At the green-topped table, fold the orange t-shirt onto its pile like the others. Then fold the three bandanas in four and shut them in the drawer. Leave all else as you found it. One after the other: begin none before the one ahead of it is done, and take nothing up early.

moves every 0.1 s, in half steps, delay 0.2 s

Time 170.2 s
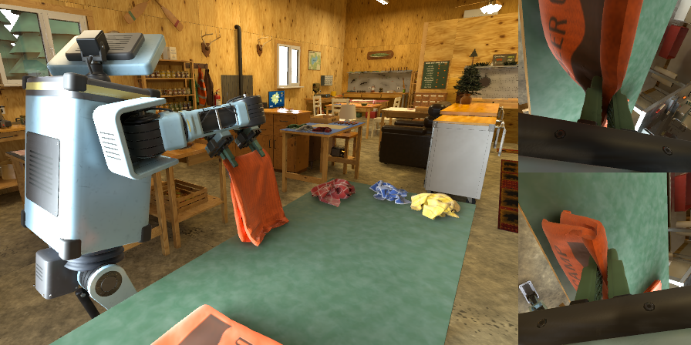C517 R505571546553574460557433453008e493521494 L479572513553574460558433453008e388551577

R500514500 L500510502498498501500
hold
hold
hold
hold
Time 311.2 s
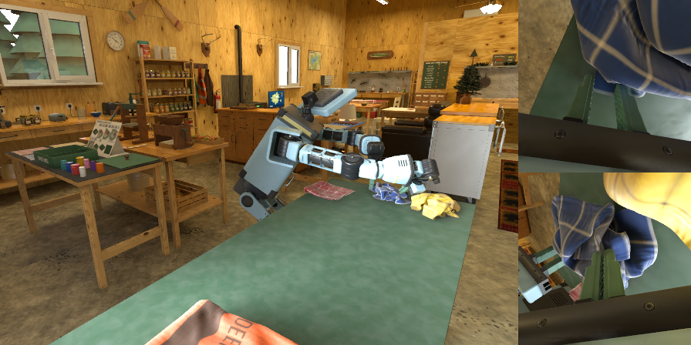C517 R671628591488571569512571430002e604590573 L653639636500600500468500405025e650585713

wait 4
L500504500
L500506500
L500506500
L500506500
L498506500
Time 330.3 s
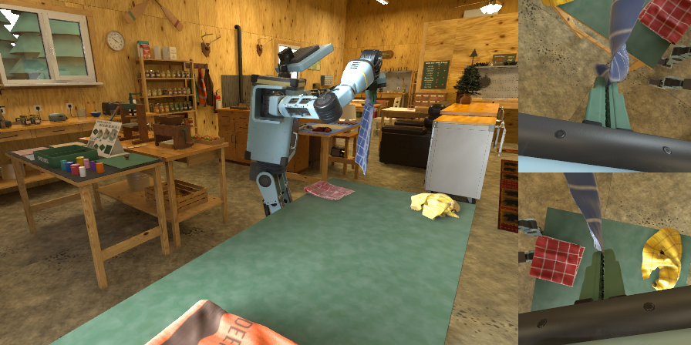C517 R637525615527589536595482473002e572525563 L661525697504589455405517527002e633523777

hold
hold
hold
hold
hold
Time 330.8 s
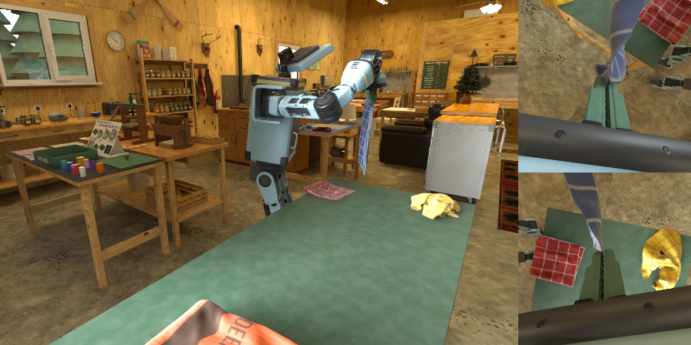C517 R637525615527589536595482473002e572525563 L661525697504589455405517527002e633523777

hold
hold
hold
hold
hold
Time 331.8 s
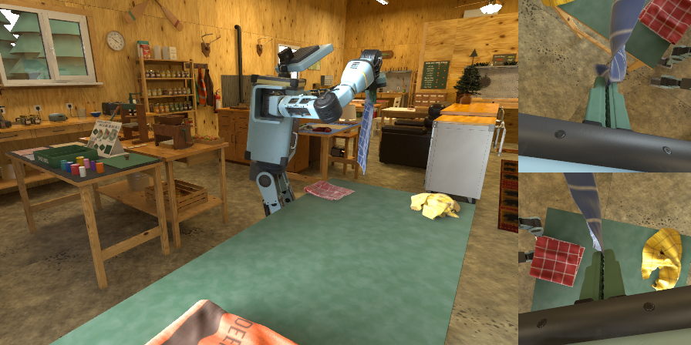C517 R637525615527589536595482473002e572525563 L661525697504589455405518527002e633523777

hold
B499498499
B497495498
B496492496
R497498497 B494489495
B493486494
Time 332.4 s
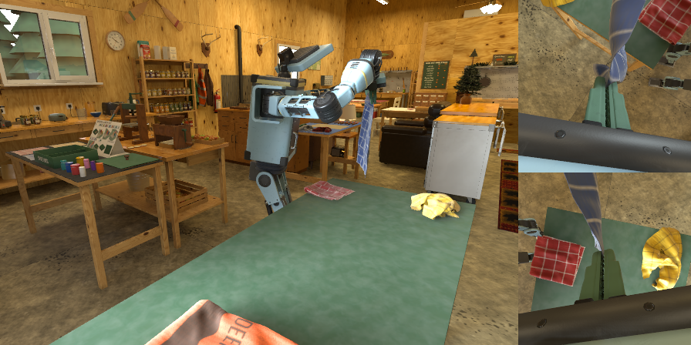C517 R637525614527589536595482473002e571525562 L660525697504589455405517527002e632523776

B491484493
B490482492
B489479491
B488477489
B486475488
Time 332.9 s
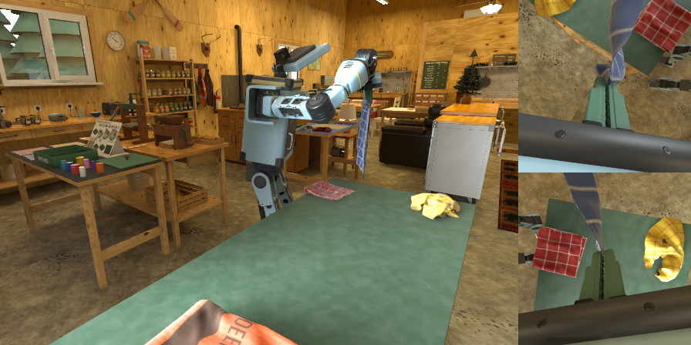C517 R627525604528589535594482470002e559525553 L653525686502589455406517530002e627523765

B485473488
B484471487
B483469486
B482467485
B482466484
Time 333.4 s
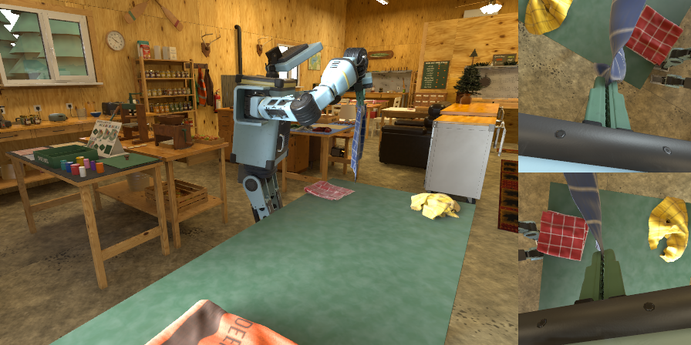C517 R611525588530589534592482466002e540525540 L641525668500589455408517534002e618523748

B481465484
B480464484
B479463483
B479462482
B479461482
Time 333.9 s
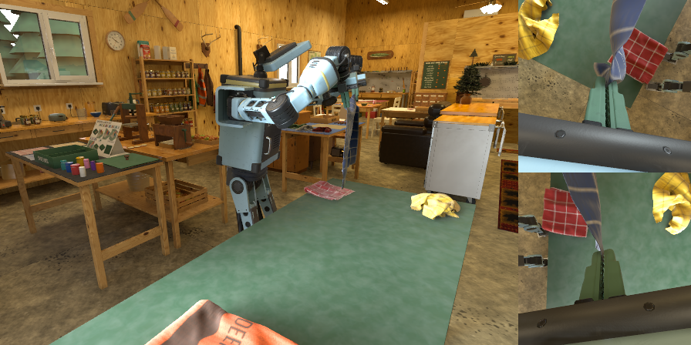C517 R591525570532589532590482461002e520525527 L626525649498589455410517539002e608523732

B479461482
B479461483
B478461483
B478461482
B479462482
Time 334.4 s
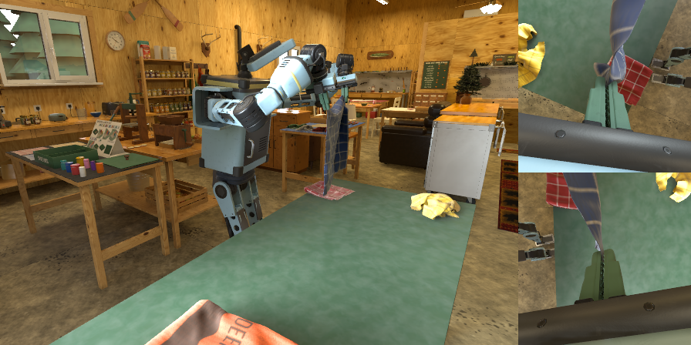C517 R563525547534589530587482454002e486525509 L603525623494589455413517546002e590523705

B480463483
B480463483
B480464484
B481465484
B482467485
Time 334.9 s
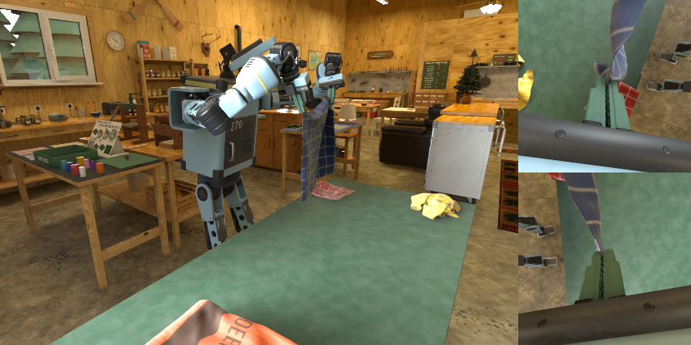C517 R539525531536589528584482449002e462525499 L584525604492589456416518551002e578523689

B483468485
B484470486
B484472487
B485474488
B487476489
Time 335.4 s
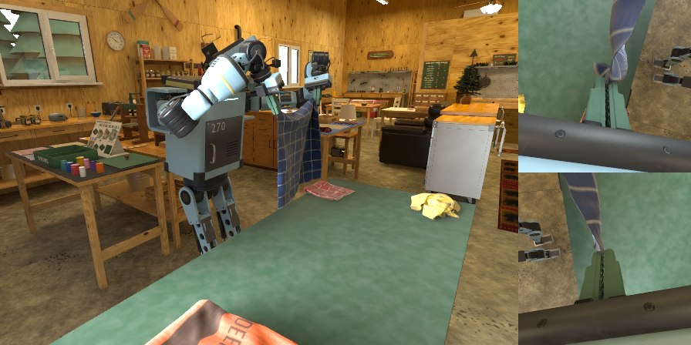C517 R515525516537589526581482444002e437525489 L564525587489589456419518556002e563523672

B488478490
B490480491
B491483493
B492485494
B493488494
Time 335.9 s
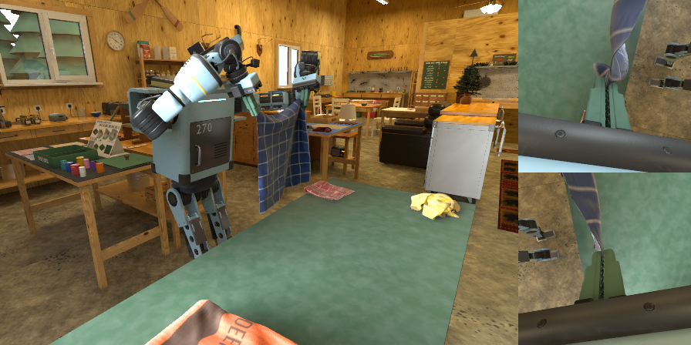C517 R497525507538589524579482441002e418525483 L549525576488589457421518559002e552523661

B495491495
B497493497
B498496499
hold
hold
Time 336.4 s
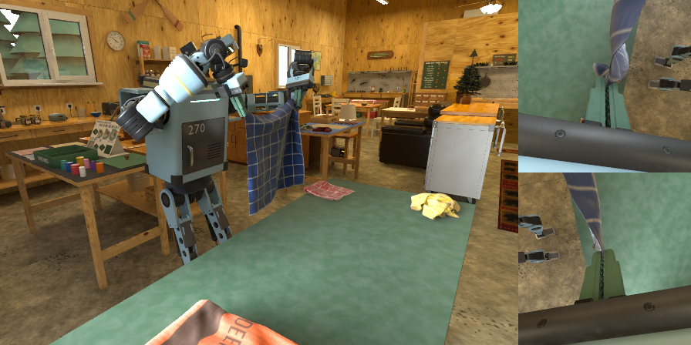C517 R489525503539589523577482439002e409525480 L542525571487589457422518561002e546523655

hold
hold
hold
hold
hold
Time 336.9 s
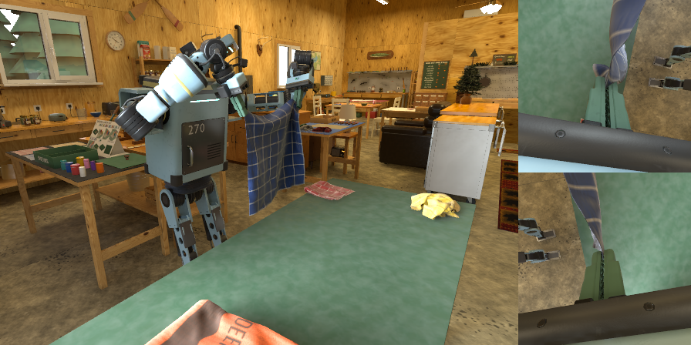C517 R489525503539589523578482439002e409525480 L542525571487589457422518561002e546523655

hold
hold
hold
hold
hold
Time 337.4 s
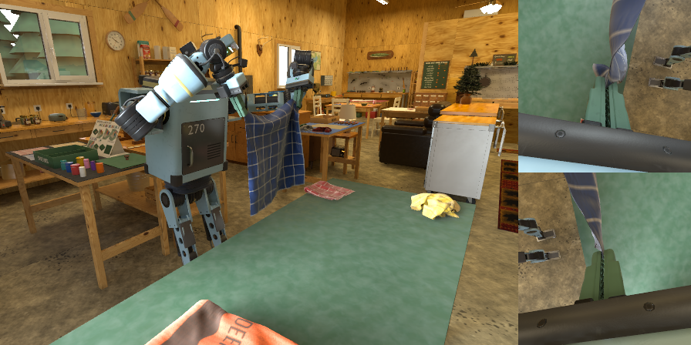C517 R489525503539589523578482439002e409525480 L542525571487589457422518561002e546523655

hold
hold
hold
hold
hold
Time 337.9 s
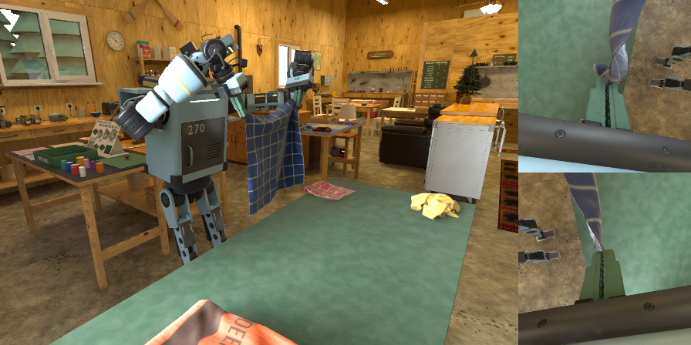C517 R489525503539589523578482439002e409525480 L542525571487589457422518561002e546523655

hold
hold
hold
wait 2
R481508512503500503500e481496493 L484508515503500503500
R464518522506500508500e465494490 L467518527506500508500
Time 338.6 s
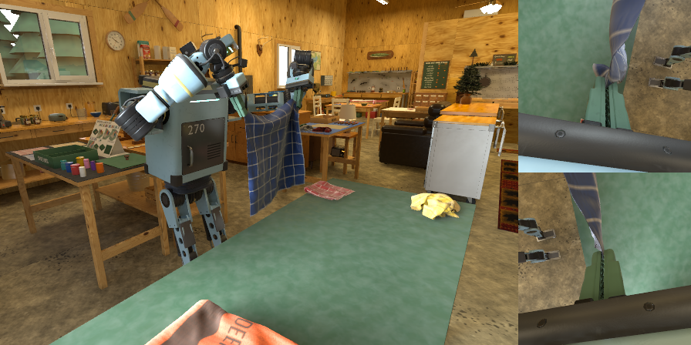C517 R489525503539589523578482439002e409525480 L542525571487589457422518561002e546523655

R457522527506500510500e465502492 L459522533506500510500
R457522527506500510500 L461522534506500510500
R459526525508500510500 L463524532508500510500
R459526525508500510500 L464526530508502510500
R459524525508500510500 L464524530508502510500
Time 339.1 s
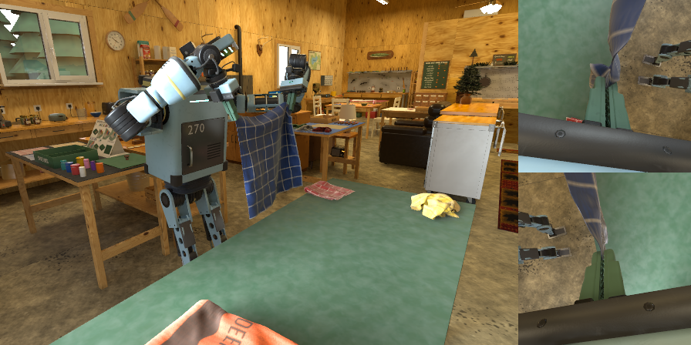C517 R480529508533590527578490439002e402525478 L534529577482590461421511561002e546526661

R461526524506500510500 L464526530506500510500
R473542516505500505500 L477540519505500505500
R490556508 L492556508
R498564501 L498564501
R498564500 L500564502
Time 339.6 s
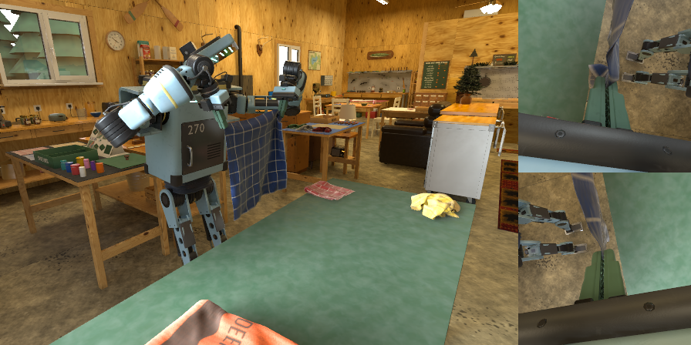C517 R470539515527591533578500438002e393532477 L525539585474591466421501562002e545532668

R497562503 L497564503
R500560500 L500560500
R520542484 L520542484
R540524469e524504502 L541524467
R551516461e534500502 L551516459e506500468
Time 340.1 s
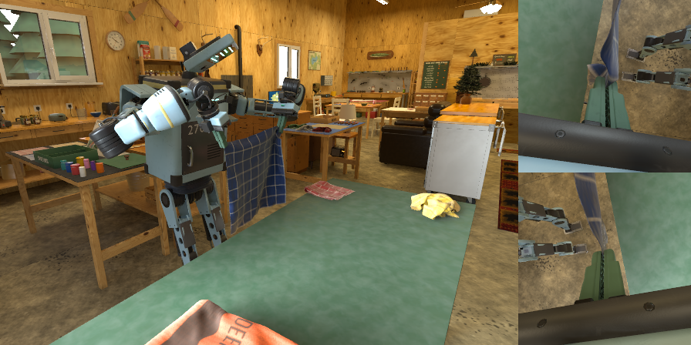C517 R470555515526591533579500438002e389539477 L524555585474591467421500562002e544539672

R553516459e538502505 L553516459
R551514461 L551512461
R550514463 L550514463
R551520461499500498500 L550522463499500498500
R551526461497500497500 L551526461497498497500
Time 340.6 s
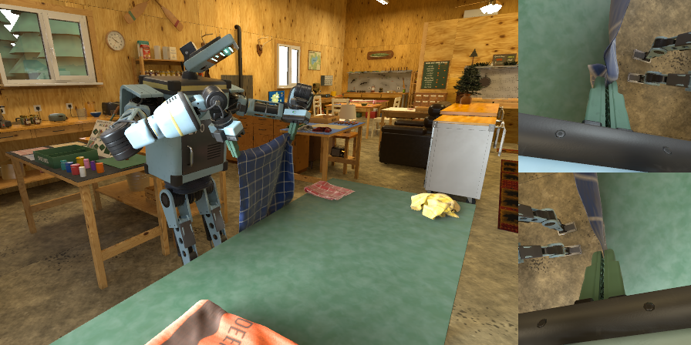C517 R482560505526591533579500438002e397540478 L537560575474591467421500562002e544540664

R550530463495500495500 L549528460495498495500
R550528463495500495500 L548528462495500495500
R548528462495500495500 L548528462495500495500
R550528463495500495500 L548528462497500495500
R550528463497502495500 L550528463497500495500
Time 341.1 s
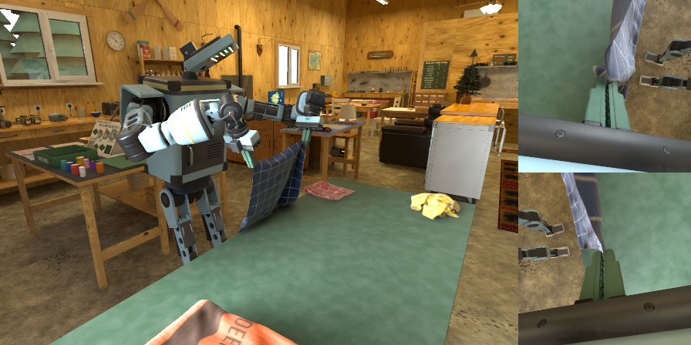C517 R496567494528591531579496439002e408542481 L551567564477590464421504562002e544542654

R548526462497502495500 L548528462495500495500
R545528466494500492500 L545528466494500492500
R542528469492500492500 L543528467494498490500
R540528469494502492500 L540528469494498490500
R540526469494502490500 L539528468494500490500
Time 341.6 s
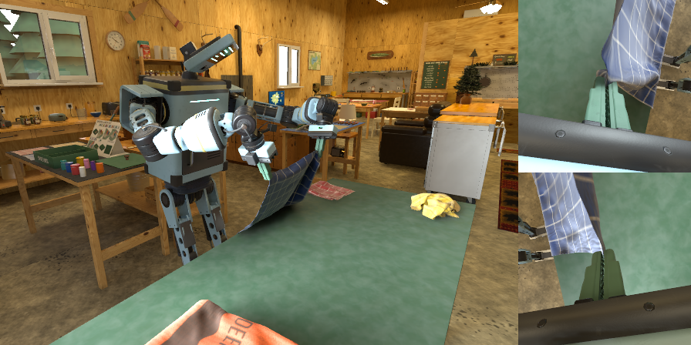C517 R510576483534590527579489439002e420543486 L565576553482590460422511562002e542544642

R540528469492500490500 L540528469494500492500
R540528469492500492500 L540526469494500492500
R540526469494500492500 L540526469492500490500
R538524472494500492500 L538524470494500490500
R523516483 L523516483
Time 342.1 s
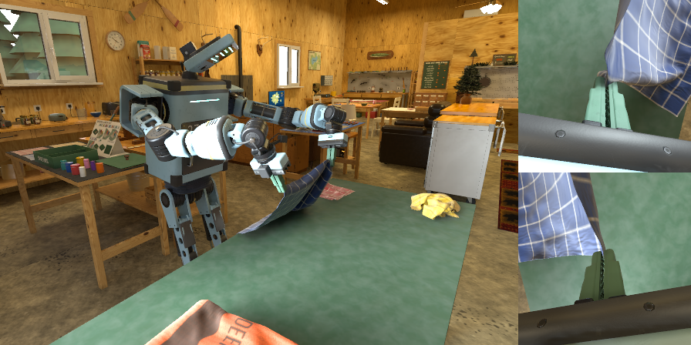C517 R520583475540589522577480440002e427544490 L575583546487589456423519561002e540544633

R508506494 L508504494499498498500
hold
hold
hold
R500500500500500498500
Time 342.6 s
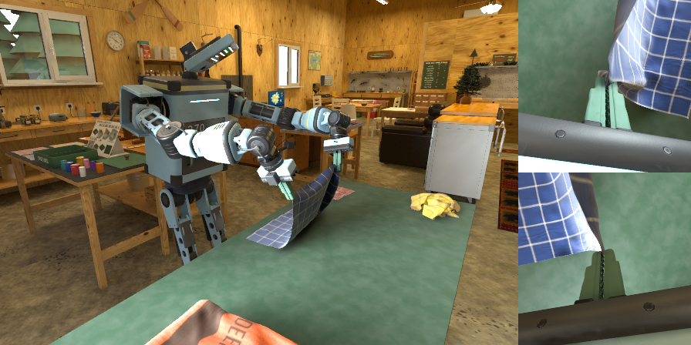C517 R525586471543588520577476441002e433543494 L580586541492588453423524559002e538544628

R500500500 L498502500
L498504500
L500506498
L500502498
hold
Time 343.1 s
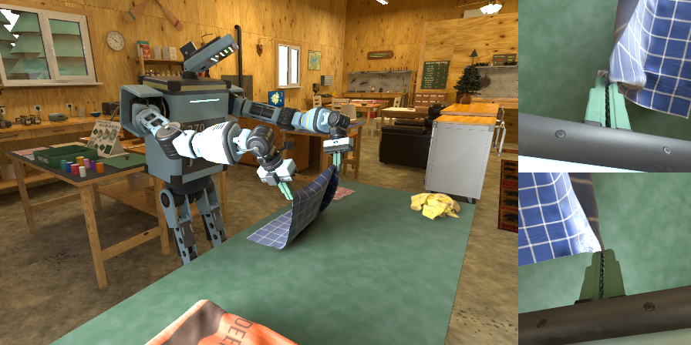C517 R525586471544588520577476441002e432543493 L580587541492588453423524559002e538544628

hold
hold
hold
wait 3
R503514503497500495500 L503516505502498490500
R506528508493500488500 L508530510505494479500e509514533
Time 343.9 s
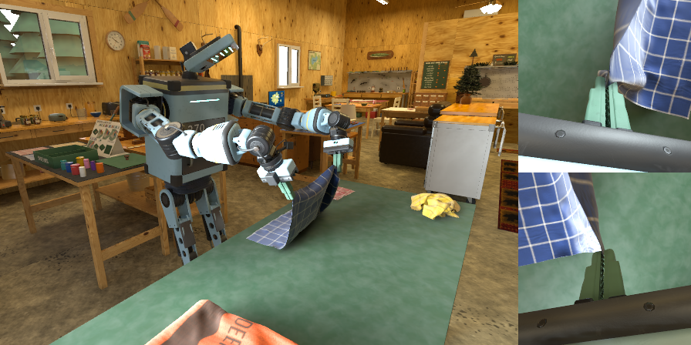C517 R525586471544588520577476441002e432543493 L580587541492588453423524560002e538544627

R506534508493500486500 L509538513506492475500
R506530508494500484500 L510534511506492475500
R506532508494500484500 L508534510506492475500
R506534508493498486500 L507534512506494475500
R506532508493498486500 L509534513506494475500
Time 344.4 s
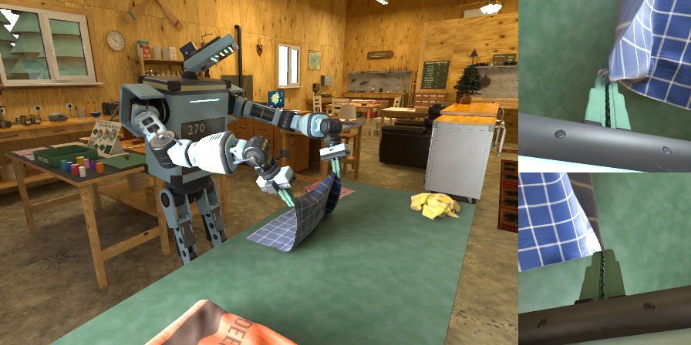C517 R527595473554583514573462443002e425552492 L583596544514590458426538556002e539548635

R502530509493500486500 L507532512506492477500
R488524514493500488500 L492522517500494482500
R474514521493500488500 L476512523495498488500
R467508525492500490500 L469506525492500490500
R467508527494500492500 L467508525494502492500
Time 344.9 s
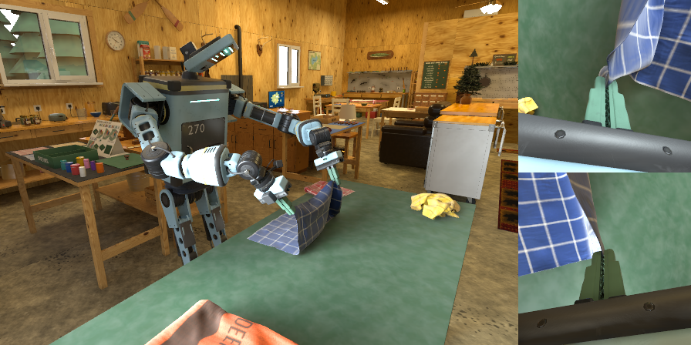C517 R526601476563577510568451446002e419559491 L582603548532586461432550554002e539552640

R464512528496500493500e447512487 L465512527495502495500
R461516532 L464516528497500497500
R460516531499500496500 L462518530497500497500
R460518531497498495500 L462518530497500495500
R465522527 L467522527
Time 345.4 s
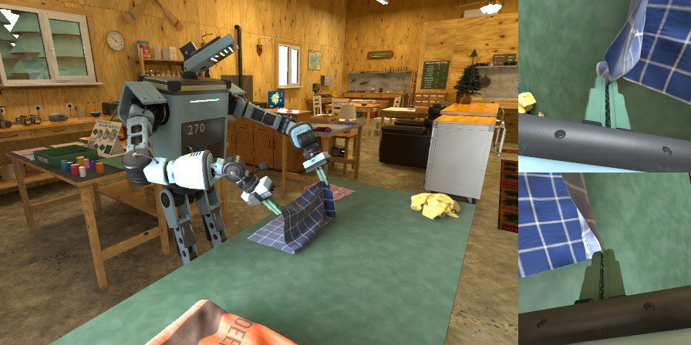C517 R517604484568573506565444448002e404564488 L573606555537582457435556551002e540556653

R472528522499500498500 L473526520499500498500
R477530519497500497500 L475530517497500497500e495510521
R475530519497500497500 L477530519497500495500
R475528519497500495500 L477528519497500495500
R475530519 L475530519497500497500
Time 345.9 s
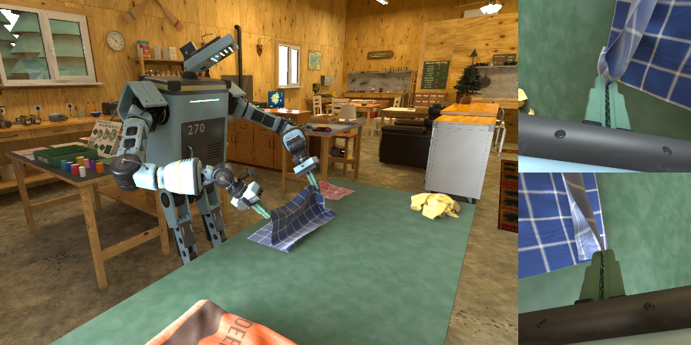C517 R508611491570571504563440451002e393568488 L564613562540580455437560550002e538560662

R475530519499500496500 L477528519497500497500
R475530519497500497500 L477530519497500497500
R475534519494502499500 L475534519499500496500
R477536519494506499500 L477536519499498496500
R477538519492506500500 L479536518499498496500
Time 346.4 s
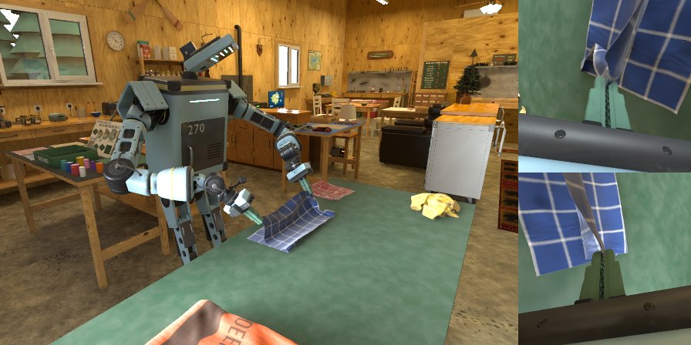C517 R501620496572569502561437452002e386572490 L558621567542577452439563548002e536564668

R477538519492506500500 L477536517497498495500
R477538519492506500500 L477536517497498495500
R477536517492504500500 L479534518499500496500
R487522509 L487520509
R495508503500502500500 L495508503
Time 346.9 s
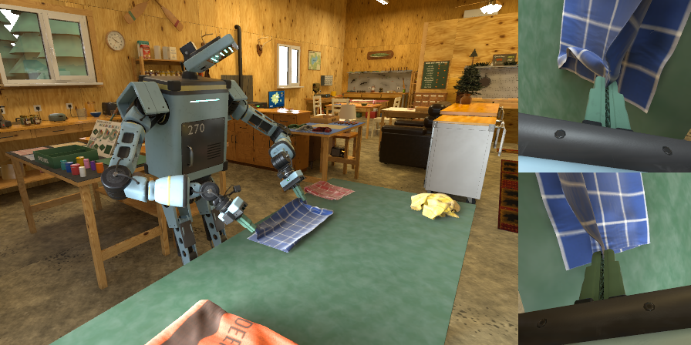C517 R494631502572569492559433454002e379581497 L551632572547574452441567546002e531571673

hold
hold
hold
hold
R500502500
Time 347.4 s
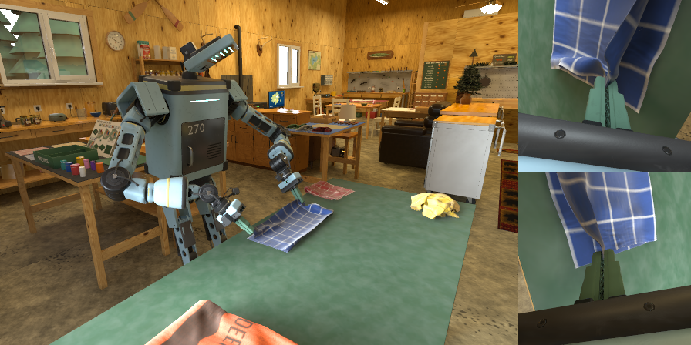C517 R493632502572569492558433454002e378581498 L550633573547574452442567546002e530572673

R500506500 L500498500
hold
hold
hold
hold
